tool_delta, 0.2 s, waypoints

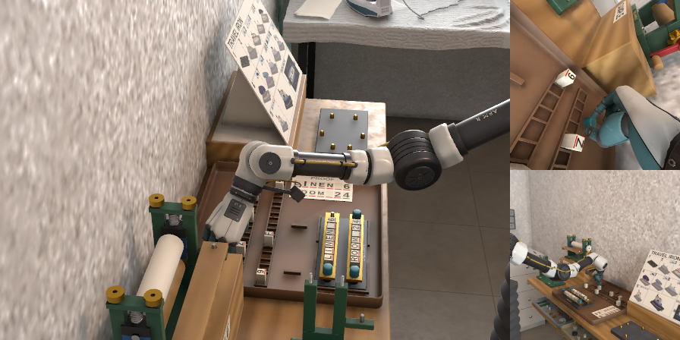R -73 985 1202, -29 95 9, -31 0 -95, 5, tips 15 33 124, 15 63 125, 7 44 69, -10 40 61, -21 40 55. Base. Camera 1874, 0 54 84, 100 1 0

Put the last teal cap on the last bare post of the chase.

R496496475501500504495t501510497i502490497m500500498r500500498l500500499 B500500500
